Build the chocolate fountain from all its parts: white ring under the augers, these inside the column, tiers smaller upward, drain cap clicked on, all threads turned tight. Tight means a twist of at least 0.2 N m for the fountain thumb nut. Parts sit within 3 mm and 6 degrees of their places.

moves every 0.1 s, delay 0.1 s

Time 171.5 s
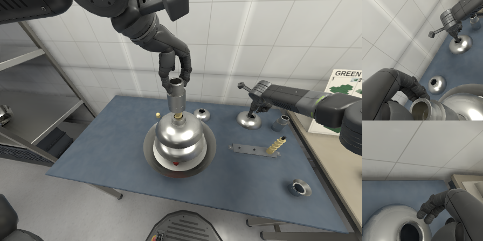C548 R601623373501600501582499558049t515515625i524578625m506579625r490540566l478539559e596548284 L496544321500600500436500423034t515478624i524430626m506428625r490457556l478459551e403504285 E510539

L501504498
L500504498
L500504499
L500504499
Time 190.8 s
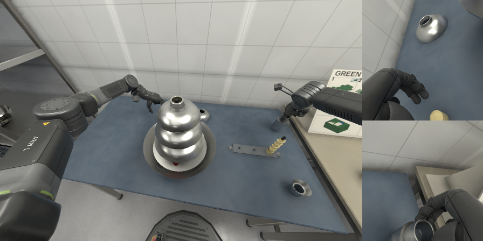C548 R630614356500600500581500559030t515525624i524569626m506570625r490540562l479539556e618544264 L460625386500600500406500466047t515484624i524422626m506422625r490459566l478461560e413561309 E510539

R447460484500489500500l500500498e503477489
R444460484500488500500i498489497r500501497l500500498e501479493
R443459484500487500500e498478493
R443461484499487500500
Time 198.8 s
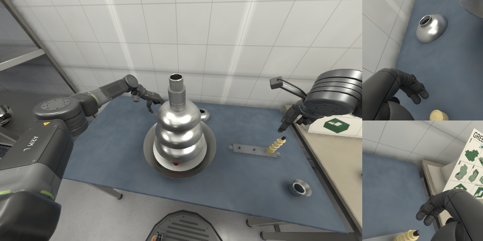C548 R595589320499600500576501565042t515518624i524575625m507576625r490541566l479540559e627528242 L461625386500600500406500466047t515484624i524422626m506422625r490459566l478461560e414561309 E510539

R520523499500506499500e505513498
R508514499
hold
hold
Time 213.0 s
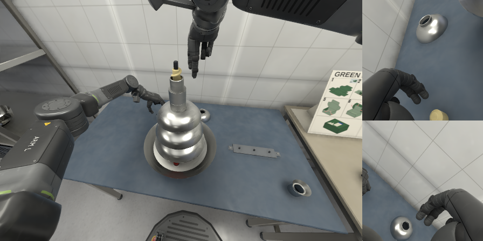C548 R511548348499600500502500600044t515517625i524576626m506576625r490541565l479539559e577510279 L461626386500600500406500466047t515484624i524422626m506422625r490459566l478461560e414561309 E510539

R518561532501504500500e503533516
R518559531501504500500e501533515
R518560531500504500500e497535515
R518560531500504500500e495537514
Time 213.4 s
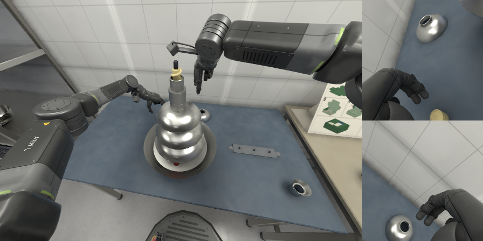C548 R518573361499600501507499600044t515517625i524576626m506576625r490540566l479539559e579523286 L461626386500600500406500466047t515484624i524422626m506422625r490459566l478461560e414561309 E510539

R518561531501504500500e491537514
R518560532501504500500
R517559532501504500500
R516557530501504500500
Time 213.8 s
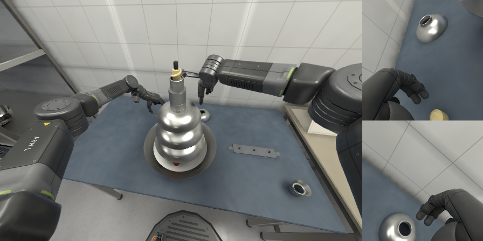C548 R525598374499600501512499599044t515517625i524576626m506576625r490540566l479539559e576537291 L461626386500600500406500466047t515484624i524422626m506422625r490459566l478461560e414561309 E510539

R515553526
R511543518501502500500
R506530510e484522503
R503515503501501500500
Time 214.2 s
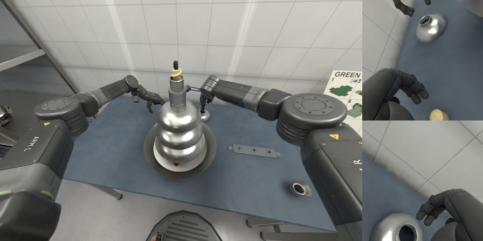C548 R530619385500600501516500599044t515517625i524576626m506576625r490540566l479539559e569554294 L461626386500600500406500466047t515484624i524422626m506422625r490459566l478461560e414561309 E510539

R502504500
hold
hold
hold
hold
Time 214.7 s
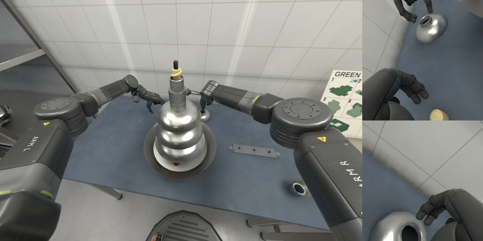C548 R531623386500600501517499599044t515517625i524576626m506576625r490540566l479539559e567556294 L461626386500600500406500466047t515484624i524422626m506422625r490459566l478461560e414561309 E510539

hold
R500498498
hold
R500498499
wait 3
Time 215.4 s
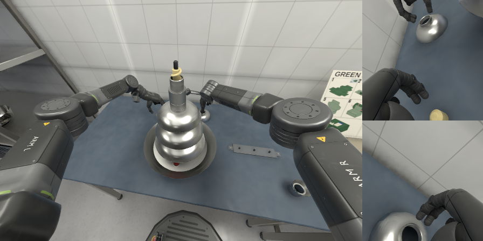C548 R531623386500600501517499599044t515517625i524576626m506576625r490540566l479539559e567556294 L461626386500600500406500466047t515484624i524422626m506422625r490459566l478461560e414561309 E510539

R501500498
R500502499
R500503499501500500500
R500504499
R501504499
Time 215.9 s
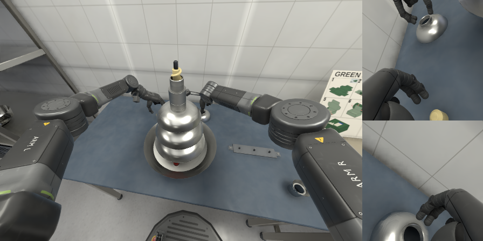C548 R530625386500600502517498599044t515517625i524576626m506576625r490540566l479539559e566556294 L461626386500600500406500466047t515484624i524422626m506422625r490459566l478461560e414561309 E510539

R501504499500500499500
R500503499
R501503499
R501504499
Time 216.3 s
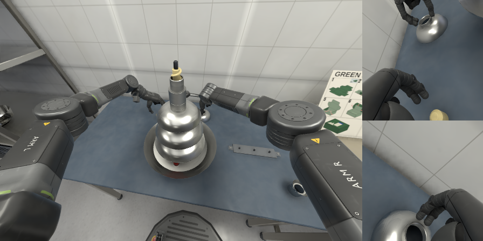C548 R530627386501600502517498599044t515517625i524576626m506576625r490540566l479539559e566558295 L461626386500600500406500466047t515484624i524422626m506422625r490459566l478461560e414561309 E510539

R501504498
R501504498
R501504498
hold
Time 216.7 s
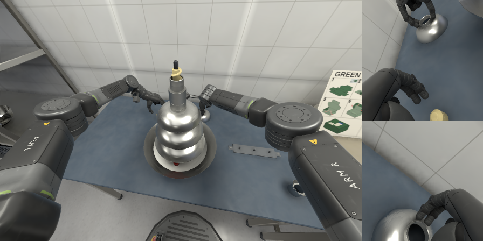C548 R531629386501600502517498599044t515517625i524576626m506575625r490540566l479539559e565559295 L461626386500600500406500466047t515484624i524422626m506422625r490459566l478461560e414561309 E510539

hold
Rm501501500
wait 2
Rt500505500i500494500m500496501
hold
Ri500497500
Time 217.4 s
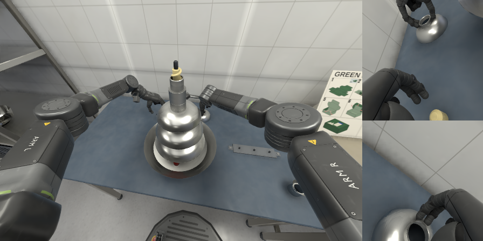C548 R531629387501600502517498599043t515518625i524575626m507576625r490540566l479539559e565559295 L461626386500600500406500466047t515484624i524422626m506422625r490459566l478461560e414561309 E510539

R500503498t500501500i499500500m500494500
Rt500506499i499495499m500497499
Rt501510499i499494499m500497499r500501498l500501499
R500495497t501510498l500501498
R499482495m500497499r500500497
R497463491m500496499r500500498l500500498
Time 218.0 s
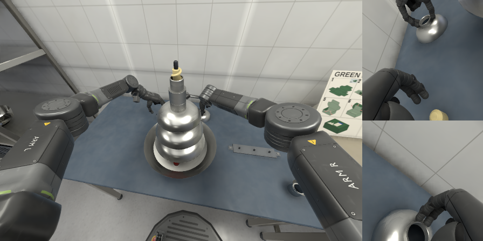C548 R530628386501600502517498599040t515518625i524573626m507573625r490541564l479539558e565559295 L461626386500600500406500466047t515484624i524422626m506422625r490459566l478461560e414561309 E510539

R494446483501498501500e518462498
R490437476500497501500t501511499i499493499m500495499r499501498l500501498
R488434473500497500500t501512498
R487435473499497500500t501514498i499492498m500494498r500501498l500501498
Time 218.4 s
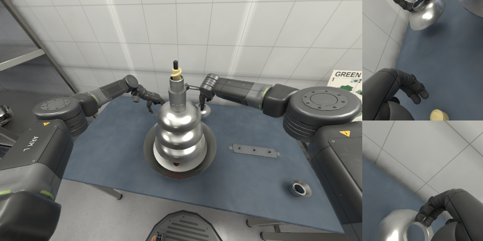C548 R528610381500600503515497599039t515518624i524572626m507573625r490541562l478540556e572546293 L461626386500600500406500466047t515484624i524422626m506422625r490459566l478461560e414561309 E510539

R487434473500497500500e508462491
R487434472500497500500t501516497i499492498m499493498r500501498l501500498e506462489
R487435472499497500500t501517496i499491498r500501498e503464489
R487434472499497500500t501519496r500501498e499466488
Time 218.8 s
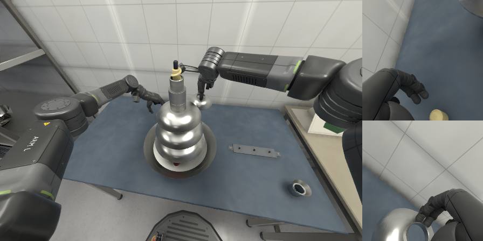C548 R522585370500600503511497599039t515518625i523572625m506572625r490542560l478541554e577530289 L461626386500600500406500466047t515484624i524422626m506422625r490459566l478461560e414561309 E510539

R487434473499497500500t501520496i499490498m500492498r500500498l500501499e498467486
R487435472500497500500e496470487
R487433473500496500500t502521495i499489498m500491497r499500498l500501499e494470486
R487436472e491472486
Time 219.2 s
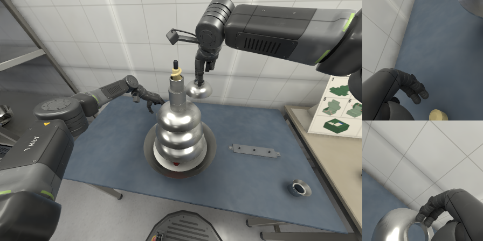C548 R517559360500600502507498600038t514519624i524572625m506572625r490542558l479541552e577517283 L461626386500600500406500466047t515484624i524422626m506422625r490459566l478461560e414561309 E510539

R487436472499497500500e488473486
R487436472500497500500e486474486
R487434473500496500500e483474485
R487439472500497500500e481476485
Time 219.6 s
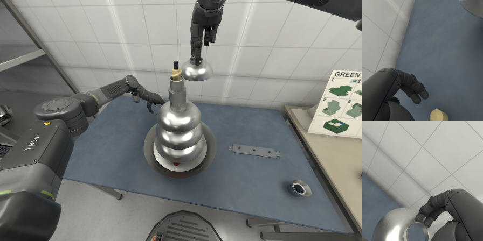C548 R512534350500600502503498600038t514519624i524572626m506572625r489542557l478542552e573505278 L461626386500600500406500466047t515484624i524422626m506422625r490459566l478461560e414561309 E510539

R488446472500497500500e482479485
R485460466500496500500e487482486
R481477458500495500500e495485486
R478492454500495500500e501489488
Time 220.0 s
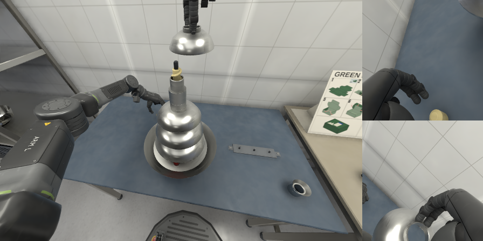C548 R506513338500600502498498600038t514519624i524572626m506572625r489542557l478542552e567496271 L461626386500600500406500466047t515484624i524422626m506422625r490459566l478461560e415561309 E510539

R480501458500496501500e504493491
R485512469500497501500
R493524482499498500500
R498533492499499500500
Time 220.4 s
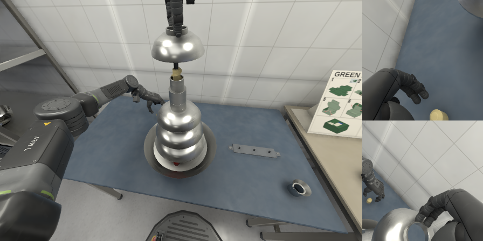C547 R497513323500600503492497600038t515519624i524572626m506572625r489542557l478542552e569493267 L461625387500600500406500466047t515484624i524422626m506422625r490459566l478461560e415561309 E510539

R501536498
R501535499e510510507
R501530498e507508506
R500521498e504505504
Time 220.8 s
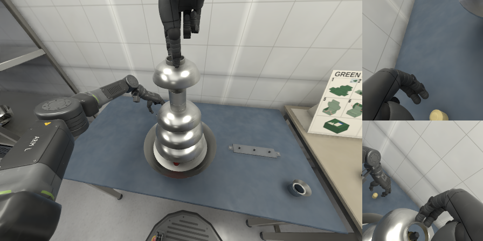C548 R497527321500600502491498600038t515519624i524572626m506572625r489542557l478542552e573497270 L461626386500600500406500466047t515484624i524422626m506422625r490459566l478461560e415561309 E510539

R501509498
hold
hold
R501498499
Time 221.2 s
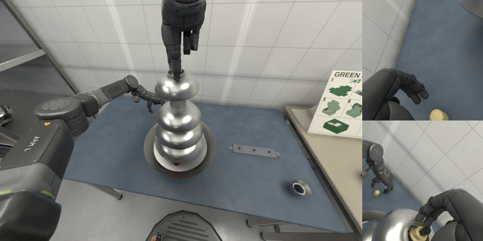C547 R497533321500600502491498600038t514519624i524572626m506572625r489542557l478542552e574498271 L461626387500600500406500466047t515484624i524422626m506422625r490459566l478461560e415561309 E510539

hold
R501500500
R502502500
R502504500
R501504499
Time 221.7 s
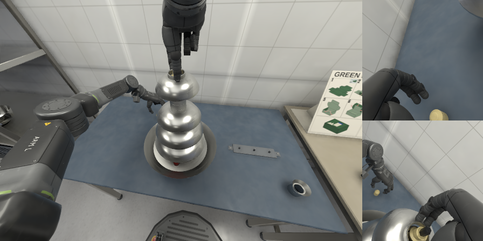C548 R497534321500600502491498600038t514519624i524572626m506572625r489542557l478542552e574498271 L461626387500600500406500466047t515484624i524422626m506422625r490459566l478461560e415561309 E510539

R501504499
R501505499
R501505499
R501504498
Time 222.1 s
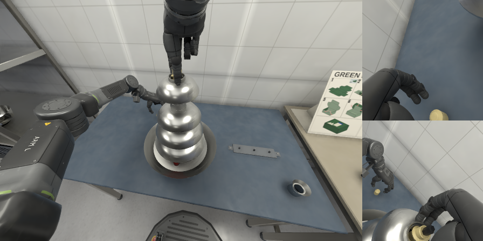C547 R497537322500600502491498600038t515519624i524572626m506572625r489542557l478542552e575499272 L461626387500600500406500466047t515484624i524422626m506422625r490459566l478461560e415561309 E510539

R501504498
R501504499
R501505499
R501505499
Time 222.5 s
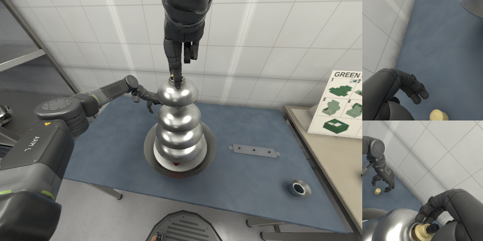C548 R497539322500600502491498600038t515519624i524572626m506572625r489542557l478542552e575500273 L461626387500600500406500466047t515484624i524422626m506422625r490459566l478461560e415561309 E510539

R501505498
R501504498
R501504498
R500504499
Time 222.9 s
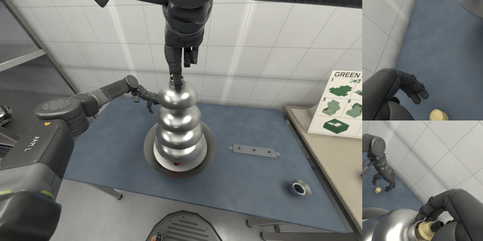C548 R497541321500600502491498600038t515519624i524572626m506572625r489542557l478542552e576501273 L461626386500600500406500466047t515484624i524422626m506422625r490459566l478461560e415561309 E510539

R500504499
R501504499
hold
R501503499
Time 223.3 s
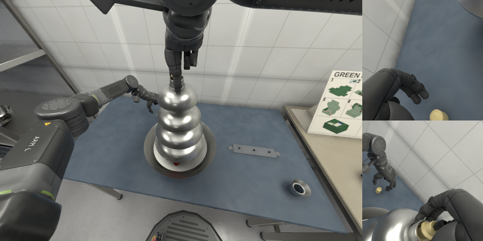C547 R497542322499600502491498600038t514519624i524572626m506572625r489542557l478542552e576501274 L461626387500600500406500466047t515484624i524422626m506422625r490459566l478461560e415561309 E510539

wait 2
Rt501511499i499494499m500495499
Rt500501500i500499500m500499500
R501502498t500499500i500501500m500501500
R501499498t500499500i500502500m500502500
R501487498t500498500i500503500m500503500
R502473498t500498500i500503500m500503500
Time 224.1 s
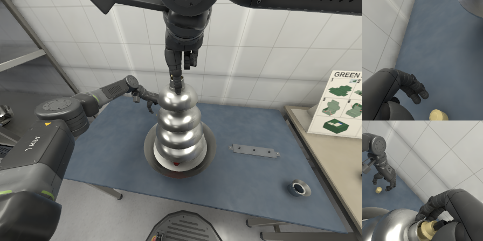C547 R497542322500600502491498600041t514517624i524573626m506573625r489542557l478542552e576501274 L461626387500600500406500466047t515484624i524422626m506422625r490459566l478461560e415562309 E510539

R509460495500498500500t500493500i500509500m500508500r500500502l500499502e503489489
R518458492500495500500t501489500i500513500m500512500r501497504l501498505e512490486
R530468488500492500500t501491500r500498506l500499504
R539484485500490500500m500506500l501498503
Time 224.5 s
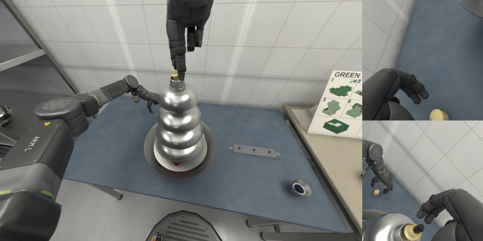C548 R500529320500600502488498599057t514511625i524582626m506582625r490541559l478541554e577498270 L461626387500600500406500466047t515484624i524422626m506422625r490459566l478461560e415561309 E510539

R545508483500489500500r500500502l501499503
R547526482500488500500r500500502l501499503
R548540481500487500500r500500502e557534484
R550545480500487500500r500500502
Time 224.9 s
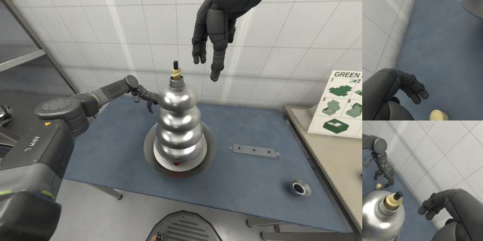C547 R516530314500600502474498596067t515505624i524588626m506588625r490540563l479539558e595504265 L461626387500600500406500466047t515484624i524422626m506422625r490459566l478461560e415561309 E510539

R551546480499487499500r500500502l500500501
R552546480499487499500
R552546480499487500500
R551546480500487500500e541546454
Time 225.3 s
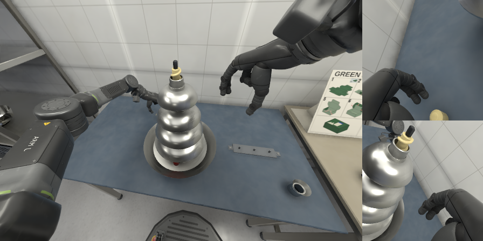C548 R536549306500600502456498590067t515505624i524588626m506588625r490540566l479539560e618521255 L461625386500600500406500466047t515484624i524422626m506422625r490459566l478461560e414561309 E510539

R551546480500486500500e535544447
R551546480500486499500e528541444
R551546480499487499500e521538442
R550545481499487499500
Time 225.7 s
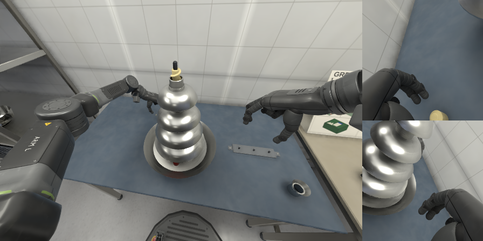C547 R556568299499600501440498580067t515505624i524588626m506588625r490540566l479539560e633540234 L461626387500600500406500466047t515484624i524422626m506422625r490459566l478461560e414562310 E510539

R551546481500487500500
R550546481500486500500
R551546481500486499500
R550546481500486499500
